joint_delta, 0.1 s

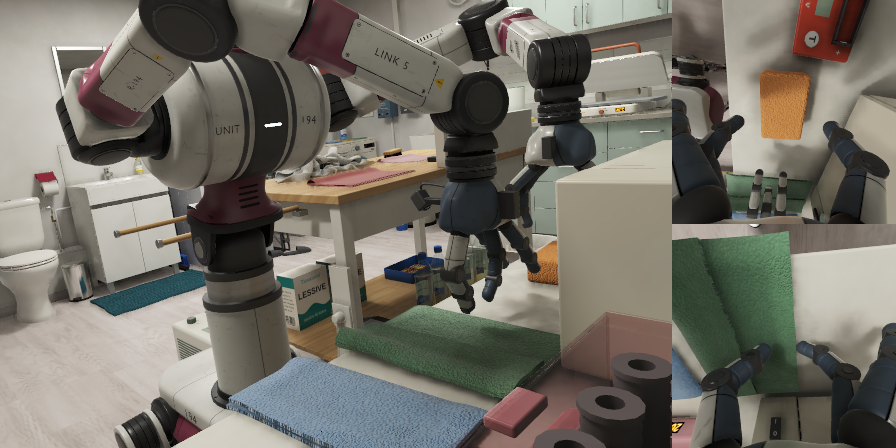R joints 124 2 53 80 -60 -62 -27, 587 6 866, 0 -2 -100, 0 100 -2, 29, tips 0 -24 144, 23 102 129, 0 23 147, -23 102 129. L joints 128 40 55 96 -72 -71 -128, 591 243 908, 0 0 -100, 100 8 0, 93, tips 0 56 145, 23 -102 129, 0 -54 147, -23 -103 129. Torso joints 151. Camera 936 -527 1103, -73 65 -20, 68 72 -12

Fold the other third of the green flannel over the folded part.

R492494494501496510506501t500500500i500500500m500500500r500500500 L500500500500500500500499t500500500i500500500m500500500r500501501
